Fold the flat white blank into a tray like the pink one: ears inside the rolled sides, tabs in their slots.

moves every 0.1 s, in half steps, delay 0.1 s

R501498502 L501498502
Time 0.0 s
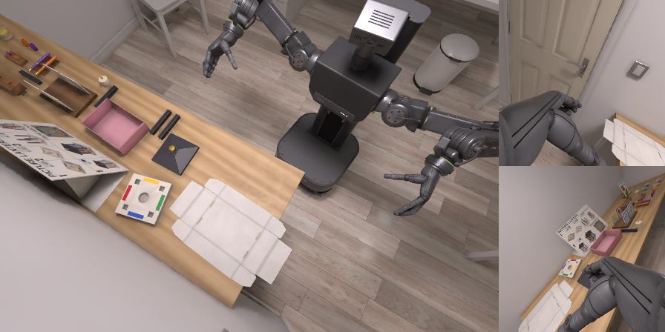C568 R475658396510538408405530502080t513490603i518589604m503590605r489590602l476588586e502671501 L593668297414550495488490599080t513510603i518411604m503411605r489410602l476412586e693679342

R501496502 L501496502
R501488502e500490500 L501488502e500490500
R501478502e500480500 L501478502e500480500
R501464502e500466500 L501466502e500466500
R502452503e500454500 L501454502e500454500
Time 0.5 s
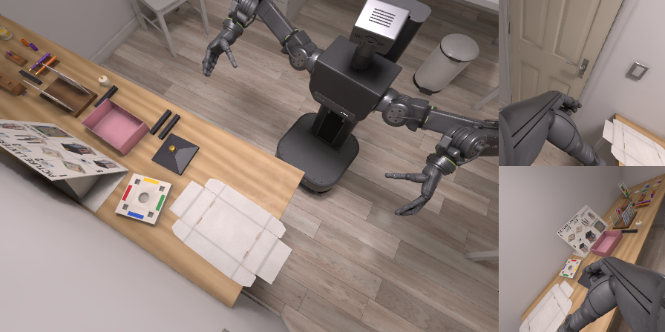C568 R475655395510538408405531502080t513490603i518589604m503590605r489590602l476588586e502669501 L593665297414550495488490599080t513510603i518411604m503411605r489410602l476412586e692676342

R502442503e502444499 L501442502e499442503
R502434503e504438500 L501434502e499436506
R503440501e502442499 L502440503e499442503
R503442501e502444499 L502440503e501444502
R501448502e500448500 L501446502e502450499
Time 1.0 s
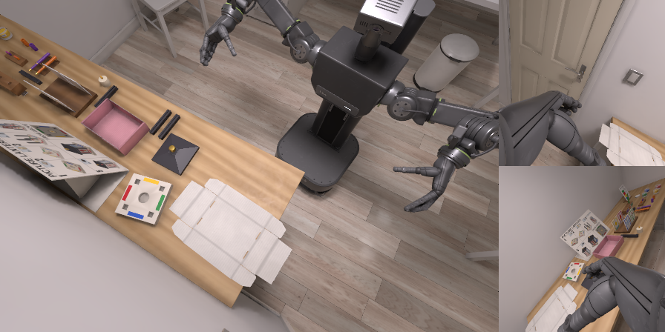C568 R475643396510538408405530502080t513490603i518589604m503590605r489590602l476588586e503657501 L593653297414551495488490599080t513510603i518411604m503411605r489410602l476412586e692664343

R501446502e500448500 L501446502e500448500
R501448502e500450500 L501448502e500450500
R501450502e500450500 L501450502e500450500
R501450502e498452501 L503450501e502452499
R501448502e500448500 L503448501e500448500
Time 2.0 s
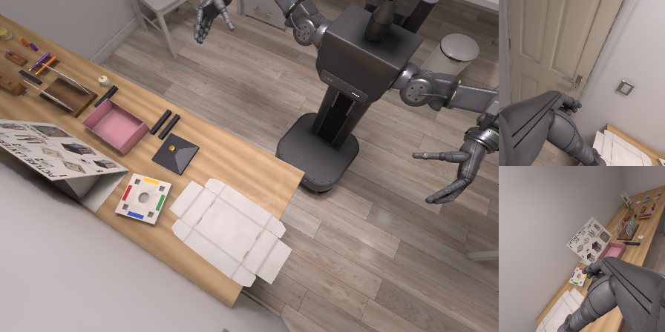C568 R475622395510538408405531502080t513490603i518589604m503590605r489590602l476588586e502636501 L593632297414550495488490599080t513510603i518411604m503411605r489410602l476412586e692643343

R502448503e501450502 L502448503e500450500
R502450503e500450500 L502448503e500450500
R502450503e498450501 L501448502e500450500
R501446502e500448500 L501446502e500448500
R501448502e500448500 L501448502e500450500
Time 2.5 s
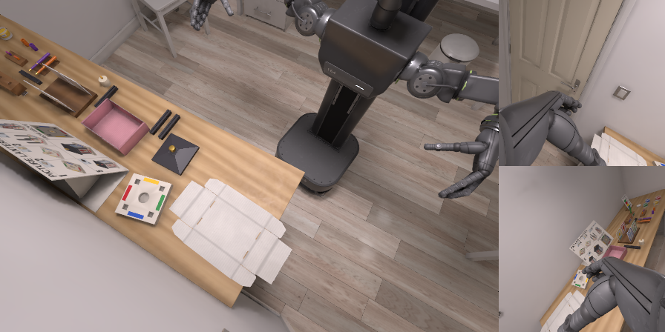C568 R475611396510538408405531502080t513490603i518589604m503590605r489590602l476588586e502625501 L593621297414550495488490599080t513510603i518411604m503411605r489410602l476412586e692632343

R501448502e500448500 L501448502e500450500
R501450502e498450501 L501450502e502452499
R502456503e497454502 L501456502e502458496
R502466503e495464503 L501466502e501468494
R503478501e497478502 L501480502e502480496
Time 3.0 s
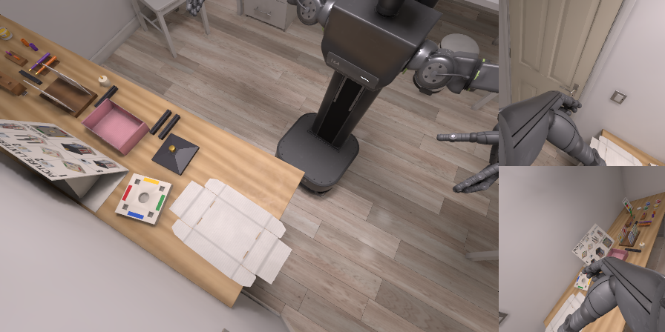C568 R475602396510538408405531502080t513490603i518589604m503590605r489590602l476588586e502615501 L593612297414550495488490599080t513510603i518411604m503411605r489410602l476412586e692623342

hold
R501496502
hold
hold
B501499500
B506495503
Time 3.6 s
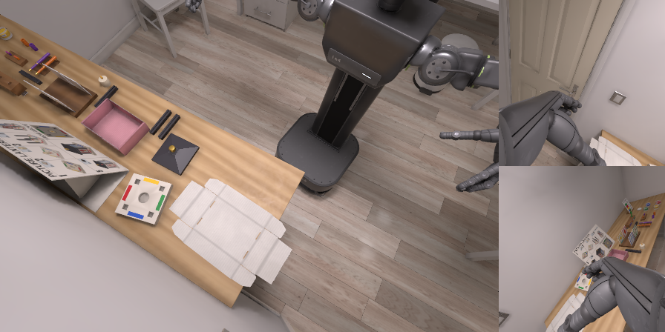C568 R475601396510538408405531502080t513490603i518589604m503590605r489590602l476588586e502614501 L593611297414550495488490599080t513510603i518411604m503411605r489410602l476412586e692621342

R501498502 B516487509
L496498500 B527477515
B537469519
B543464522
B547462525
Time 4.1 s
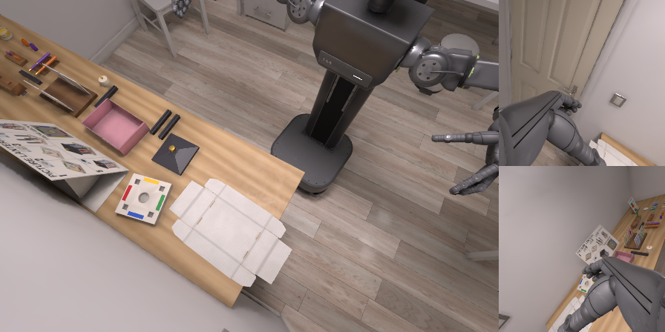C568 R461600387514538408405530497080t513490603i518589604m503590605r489590602l476588586e479614491 L584611294414550491484490598080t513510603i518411604m503411605r489410602l476412586e678621343

B548461526
B547462525
B542466522
B534472518
B525479513
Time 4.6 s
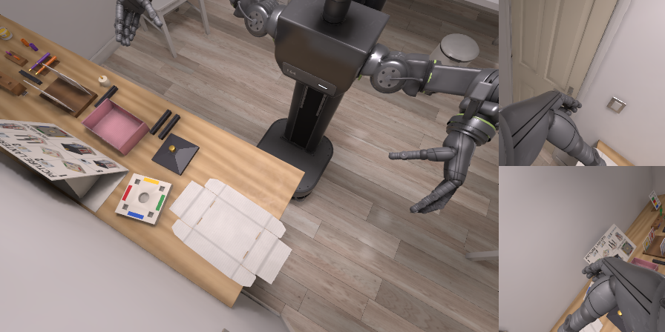C568 R434601367523538410406531489080t513490603i518589604m503590605r489590602l476588586e446614474 L564611285415551484475490596080t513510603i518411604m503411605r489410602l476412586e657621343

B514488507
hold
hold
hold
hold
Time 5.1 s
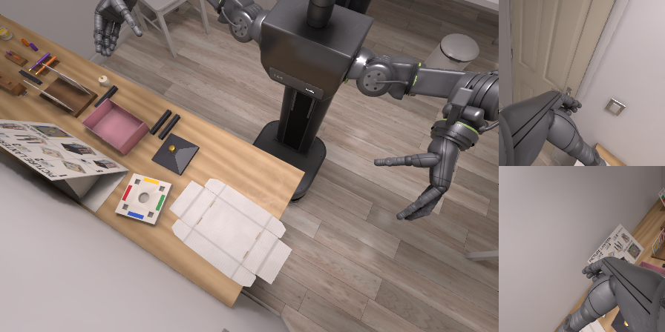C568 R431600364524538411406530487080t513490603i518589604m503590605r489590602l476588586e441614472 L562610284415550482474490596080t513510603i518411604m503411605r489410602l476412586e653622343

hold
hold
hold
hold
hold
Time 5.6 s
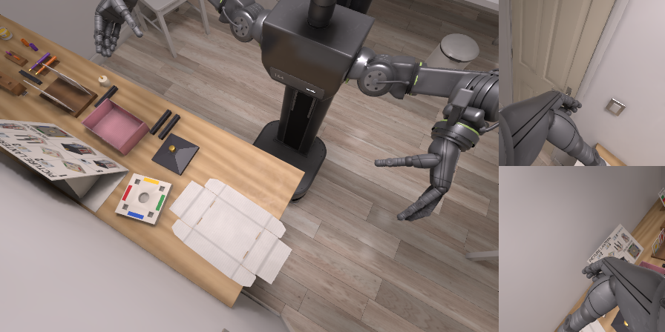C568 R430601363524538411406531487080t513490603i518589604m503590605r489590602l476588586e441614472 L561611284416551482473490596080t513510603i518411604m503411605r489410602l476412586e653621343

Rt500498499i500503498m500501499
Rt500491496i500510495m500507497r500504498l500501499
Rt498485492i500517490m500514492r500510495l499506496
Rt500484489i500517488m500516489r500517489l499510492
Rt500488490i500511491m500512491r500516488l498516486
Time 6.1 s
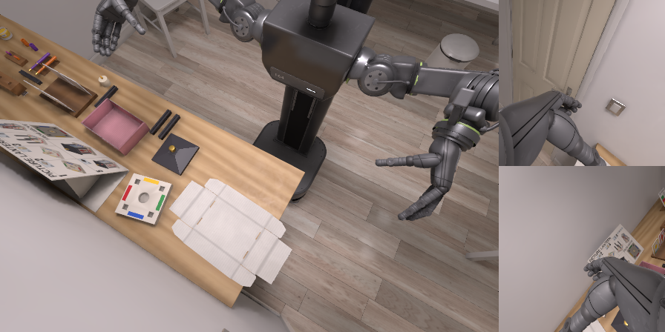C568 R430601363524538411406531487080t512478598i518602597m503600600r489597599l476591584e441614471 L561611284416550482473490596080t513510603i518411604m503411605r489410602l476412586e653621343

Rt500493493i500506494m500508493
Rr500505495
Rt501499498i500501499r500502498l499504496
Ri502496505m500496506r498497505l495498503
Rm500495507r498496506l496495505
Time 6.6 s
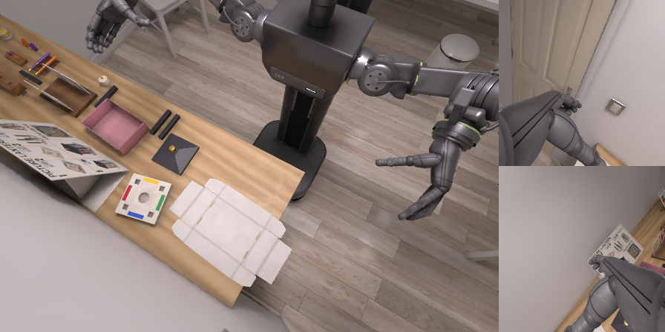C568 R430601363524538411406531487080t513469589i518610590m503610591r489611588l474604571e441614471 L561611284416550482473490596080t513510603i518411604m503411605r489410602l476412586e653621343

Ri502498503m500497506r498498504
Ri501503498m500503501r499503499l500498502
Rm500505499r499505498
Rm500506498
Rm500506498
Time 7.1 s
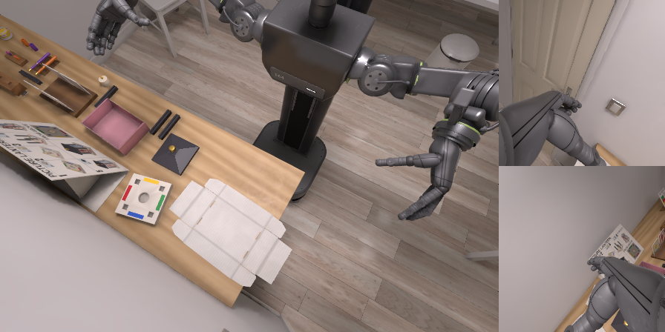C568 R430601363524538411406531487080t513469589i520610592m503611597r487612591l471599577e441614471 L561611284416550482473490596080t513510603i518411604m503411605r489410602l476412586e653621343

Rm500505498
Rm500505498
Rm500505498
Rm500505497
hold
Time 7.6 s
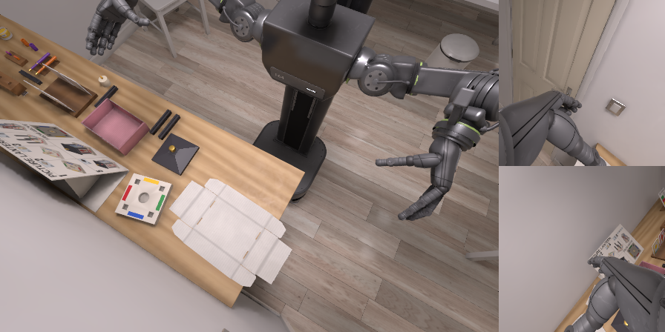C568 R430601363524538411406531487080t513469589i520611591m503620593r486613591l471599577e441614471 L561611284416550482473490596080t513510603i518411604m503411605r489410602l476412586e653621343

hold
hold
hold
R502498503
R503498505
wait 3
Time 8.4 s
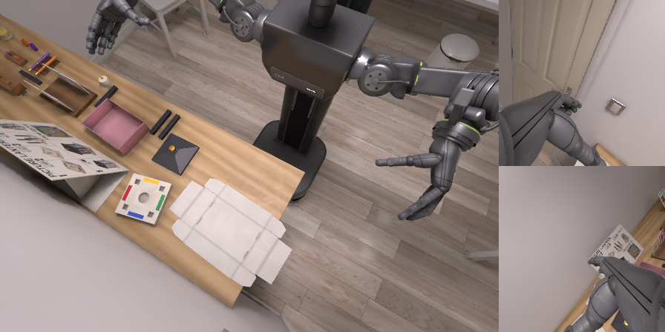C568 R430601363524538411406530487080t513469588i520611591m503622592r486613591l471599577e441614472 L561611284416550482473490596080t513510603i518411604m503411605r489410602l476412586e653621343

Lt510497501i500504501m500504500r500504500l500504502
Lt523485499m500517500r500512502l500513506
Lt523475499i500517503m500520500r499521502l499511505
Lt516463498i502521503m499513503r497520501l500509503
Lt505456491i502521501m500519496r499520499
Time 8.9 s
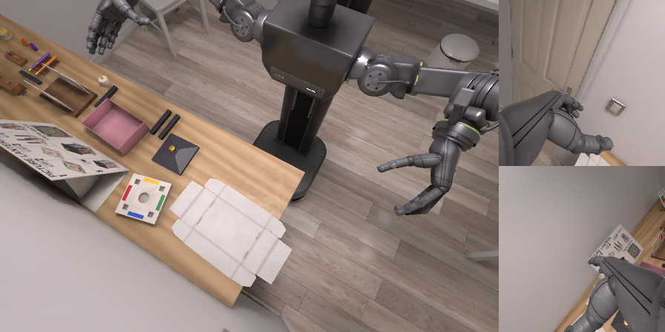C568 R430601363524538411406531487080t513469588i520611591m503622592r486613591l471599577e441614472 L561611284416550482473490596045t537486604i518427608m503429606r488430604l476425591e653621343

Lt499455483i500521499m500519495r501520496l501504500
Lt498468482i499520496m501519493r502519495l501504500
Lt500484488i498520495m501517492r502518493
Li498515494m501515492r502517491
Lt501498498i499511494m501514492r502514490
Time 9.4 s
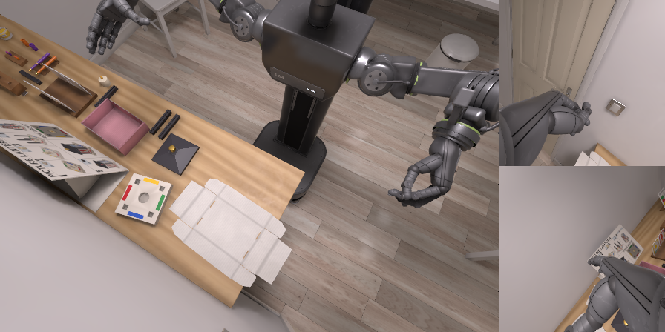C568 R430601363524538411406531487080t513469588i520611591m503622592r486613591l471599577e441614472 L561611284416550482473490596000t538440585i517459603m504458596r490460596l477430592e653621343

Li500506495m500509494r502509492
Li500505495
Li500504496
Li499504495m500501500
hold
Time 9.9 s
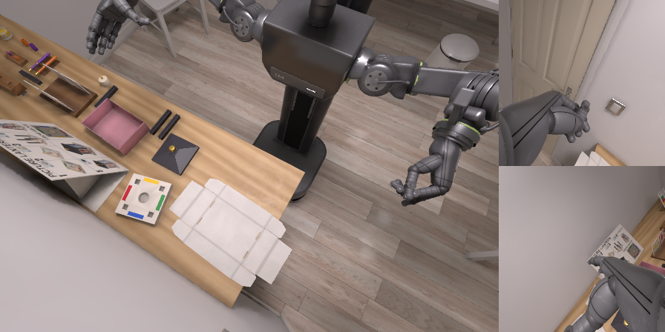C568 R430601363524538411406531487080t513469588i520611591m503622592r486613591l471599577e441614472 L561611284416550482473490596000t538439584i517468594m504467590r492469588l477430592e653621343

hold
L502498503
Lt499500500
hold
L502498503
hold
Lt499500501
hold
R501500502499500498500
R503502498496496493500 Lt499500500
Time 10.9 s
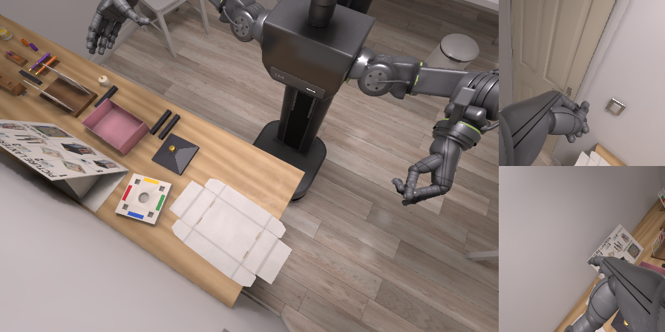C568 R430601363524538411406531487080t513469588i520611591m503622592r486613591l471599577e441614472 L562611284416550482473490596000t537440585i516469592m504468590r492469588l477430592e653621343

R507504493488492484500
R514506484476486470500e483534499 Lt499500500
R521506477467480455500e477548498 Lt498500500
R527502471455474436500e471564495
R532494468444468419500e463584486
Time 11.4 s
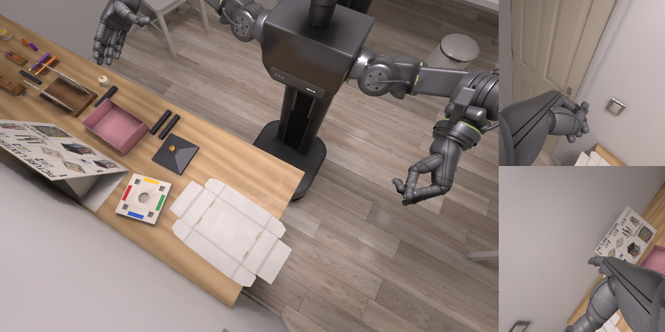C568 R434601359540515410417548471080t513469588i520611591m503622592r486613591l471599577e437622471 L562611284416550482474490596000t535440585i516469592m504468590r492469588l477430592e653622343

R531484466434464402500e457604477
R526474470427462385500
R512464474423458367500e456632450 Le500500500
R492462477421456349500e461640430
R470470474422454332500
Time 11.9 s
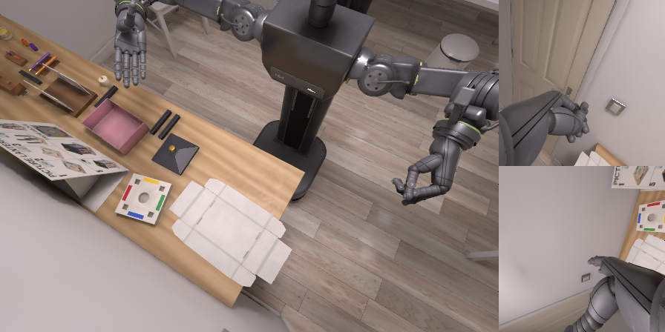C568 R438593354540435435484565426080t513469588i520611591m503622592r486613591l471599577e428645464 L561610284416550482473490596000t535440585i516469592m504468590r492469588l477430592e653621343

R450494463429454316500
R438532442440452304500
R446578414455448297500e508642351
R471630379474446294500e526634335
R483702345502436293500e550634350
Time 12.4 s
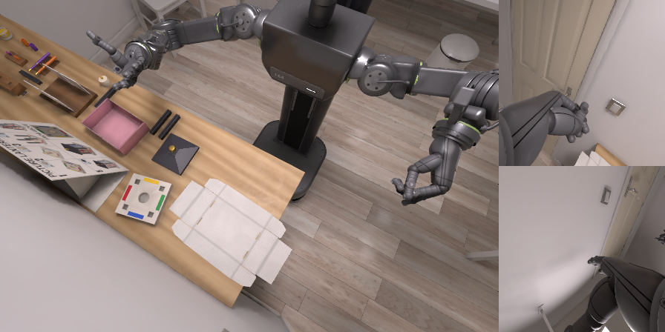C568 R423600342441427465560489421080t513469588i520611591m503622592r486613591l471599577e427674437 L561611284416551482473490596000t535440585i516469592m504468590r492469588l477430592e653621343

R492772334522424295500e574634389
R510820347528418293500e600640430
R540834376525422293500e614634459
R554822406534440318500e595598478
R558798430550456358500e558554487
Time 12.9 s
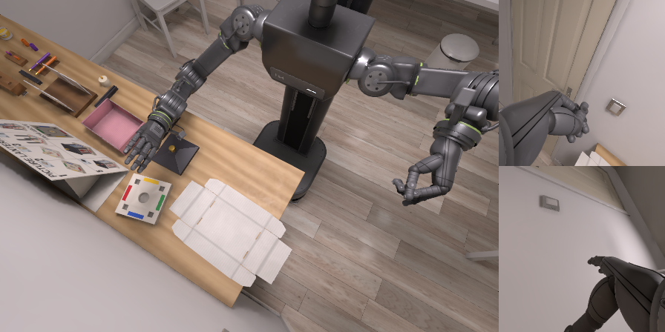C568 R427665310447541425527425440080t513469588i520611591m503622592r486613591l471599577e446701421 L562611284416550482473490596000t535440585i516469592m504468590r492469588l477430592e653622343

R576758426573458409500e522510456
R611714413591446452500e501476407
R644662414594428483500e494450371
R653616434587416502500
R643574464575412510500
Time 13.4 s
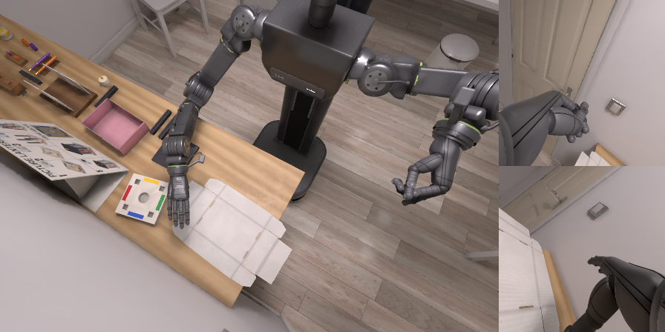C568 R451711294496591458532461414080t513469588i520611591m503622592r486613591l471599577e449698404 L562611284416550482473490596000t535440585i516469592m504468590r492469588l477430592e653622343

R618544489561416511500e502424387
R591520506550424511500e503424404
R563504514539434509500e505430421 L499498506
R543494515530446507500e508440438
R526490515521460503500e506454454
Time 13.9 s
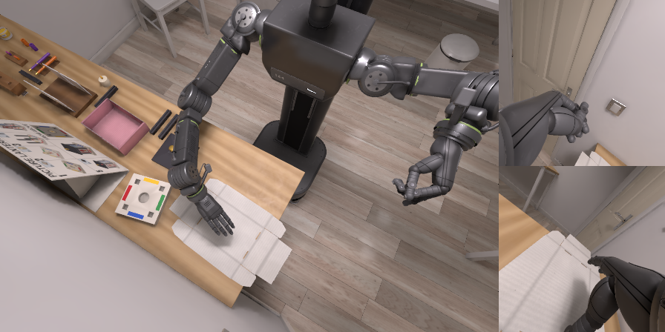C568 R471718295503600493575493434080t513469588i520611591m503622592r486613591l471599577e450684385 L562611284416550482473490596000t535440585i516469592m504468590r492469588l477430592e653622343

R516490511514474503500e505468471
hold
hold
R499498503500498500500
hold
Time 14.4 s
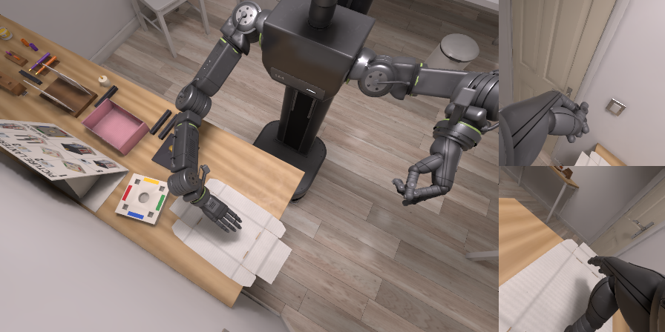C568 R473717297502600499582498443080t513469588i520611591m503622592r486613591l471599577e451681382 L562611284416550482473490596000t535440585i516469592m504468590r492469588l477430592e653622343

hold
R499498503
hold
hold
R498498504
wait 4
R499498503 L501498502
L505500492497502499500
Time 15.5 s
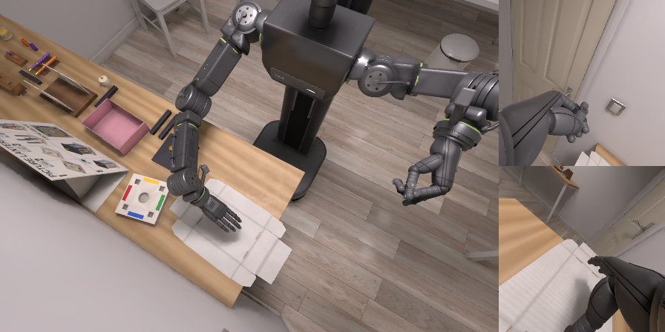C568 R473717297502600499582498443080t513469588i520611591m503622592r486613591l471599577e450681382 L562611284416550482474490596000t535440585i516469592m504468590r492469588l477430592e653622343

L511504476492506498500
L520512457486510497500
L527524438482512495500e496580456
L531540419480514491500e490600447
L528560402476516489500
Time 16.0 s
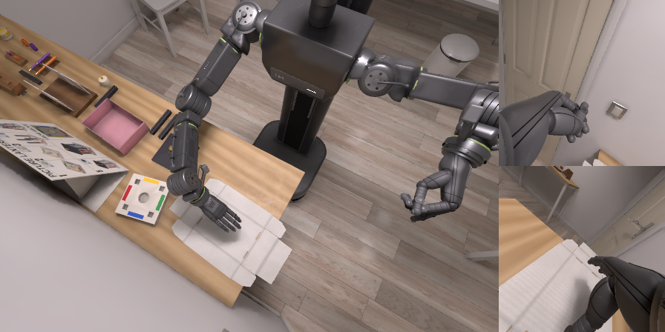C568 R473717297502600499582498443080t513469588i520611591m503622592r486613591l471599577e450680382 L566614274416551483480499598000t535440585i516469592m504468590r492469588l477430592e653634337

L519586391473520484500e462634436
L502616383472522478500e440644431
L478648384472526470500e421650434
L445674390470530464500e393654435
L410696406469534458500e370654445
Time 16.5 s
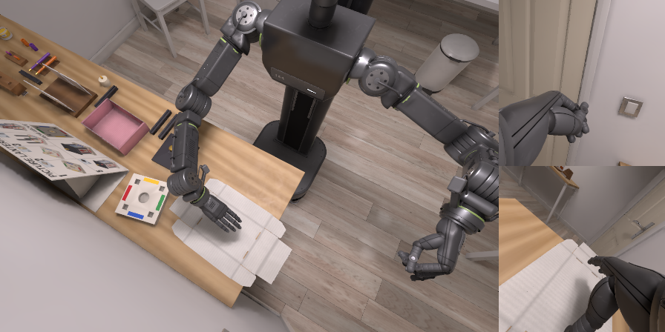C568 R473717297502600499582498443080t513469588i520611591m503622592r486613591l471599577e450680382 L566639250422562487499519598000t535440585i516469592m504468590r492469588l477430592e641663323

L372706429468540454500e350642453
L338708458466546450500e335628467
L311698489465552449500e325610481
L291680518462558448500e320590493
L285656546462560451500e323570505
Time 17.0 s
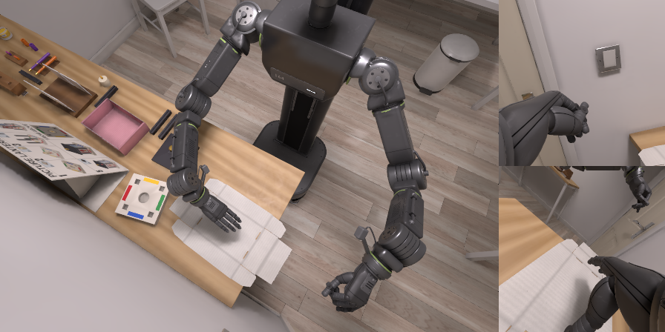C568 R473717297502600499582498443080t513469588i520611591m503622592r486613591l471599577e450680382 L535681240444582493540534585000t535440585i516469592m504468590r492469588l477430592e608688316

L290630564460562455500e334552515
L306602578461558461500e349536522
L330576579465554468500e370522526
L358554575470546474500e393512525
L393536563476536480500e418506521
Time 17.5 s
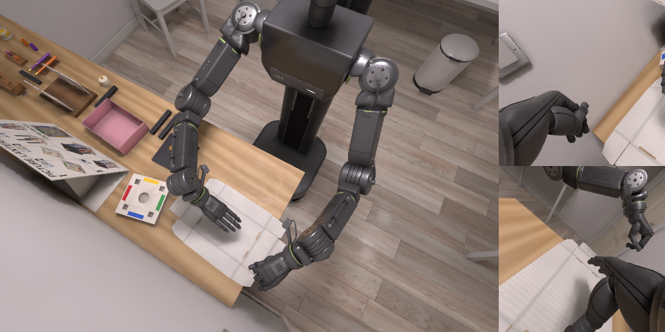C568 R473717297502600499582498443080t513469588i520611591m503622592r486613591l471599577e450680382 L497703253465593489578535552000t535440585i516469592m504468590r492469588l477430592e579696320

L431520544483524487500e446502515
L464510525
hold
hold
hold
